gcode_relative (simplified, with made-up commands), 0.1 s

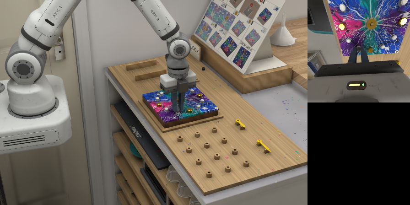R 526 -83 72, -1 0 -100, 99 16 -1, 12. Base. Camera 115 -1494 952, 20 84 -51, 97 -24 -2

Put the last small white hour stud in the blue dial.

G91 G1 X-0.2 Y0.0 Z-2.5 A0.0 B0.0 C0.0 S0.0
